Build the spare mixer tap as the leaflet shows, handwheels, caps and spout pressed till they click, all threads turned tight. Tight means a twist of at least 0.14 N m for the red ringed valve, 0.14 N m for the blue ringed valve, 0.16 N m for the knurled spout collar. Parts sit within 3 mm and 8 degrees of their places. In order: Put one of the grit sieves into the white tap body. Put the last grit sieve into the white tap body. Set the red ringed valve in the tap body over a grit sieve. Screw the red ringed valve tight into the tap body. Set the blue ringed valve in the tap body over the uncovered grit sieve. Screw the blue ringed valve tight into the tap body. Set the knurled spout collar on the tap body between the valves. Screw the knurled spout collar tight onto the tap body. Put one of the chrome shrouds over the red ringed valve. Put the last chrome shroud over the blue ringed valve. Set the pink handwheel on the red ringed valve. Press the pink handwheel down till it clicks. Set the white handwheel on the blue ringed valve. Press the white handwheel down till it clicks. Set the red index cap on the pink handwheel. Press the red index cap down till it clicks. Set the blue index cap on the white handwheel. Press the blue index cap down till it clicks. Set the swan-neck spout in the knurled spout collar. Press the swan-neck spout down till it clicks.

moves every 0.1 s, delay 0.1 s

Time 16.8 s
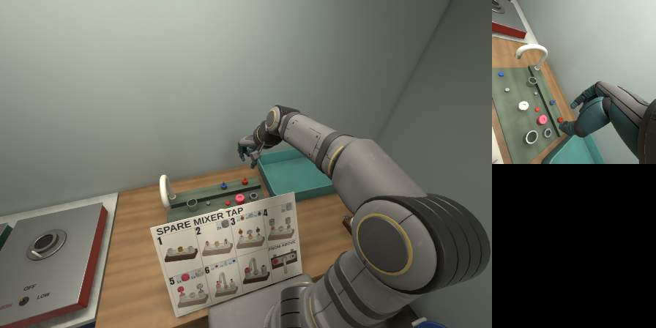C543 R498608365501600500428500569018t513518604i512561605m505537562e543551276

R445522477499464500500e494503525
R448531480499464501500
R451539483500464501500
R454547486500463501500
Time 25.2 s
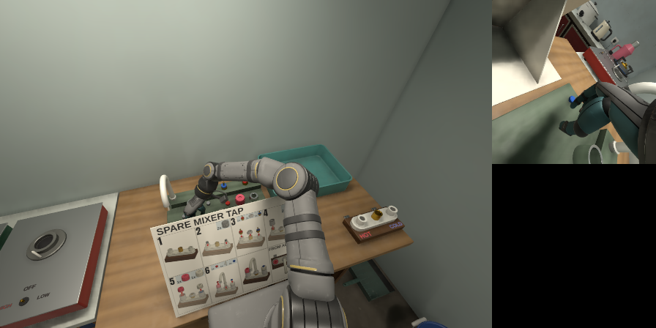C543 R452672358500600500412500453018t513518604i513561605m505537562e530592330

R478498521500539500500
R476501519500540501500
R476504517501539501500
R477505514501534501500
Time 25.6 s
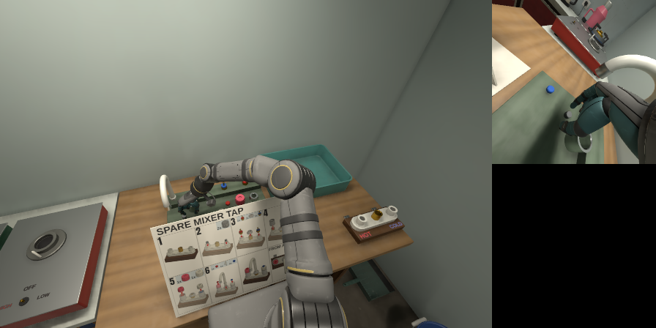C543 R445672365500600500400500496018t513518604i513561605m505537562e525587328

R478505511501528500500
R482504508500520500500
R486503505500513501500
R492502502501507501500
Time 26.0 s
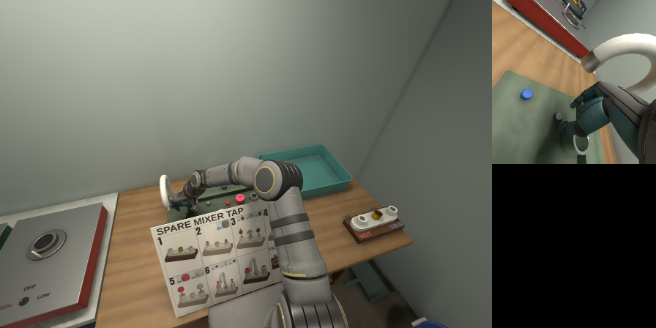C543 R438674368500600500403500523018t513518604i513561605m505537562e517585325

hold
hold
R500499500500500500500
hold
hold
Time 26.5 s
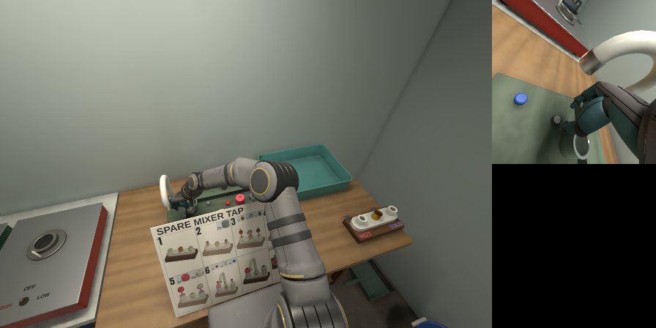C543 R437674368500600501403500526018t513518604i513561605m505537562e516584325

R501500500
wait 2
R501501499
hold
R501501500
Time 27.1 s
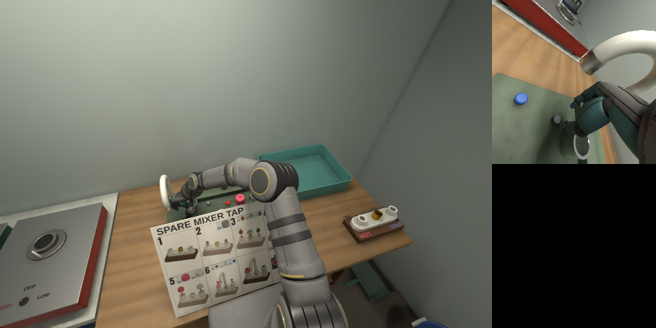C543 R437674368500600500403500526018t513518604i513561605m505537562e516584325

hold
hold
hold
R501506500
R500512500
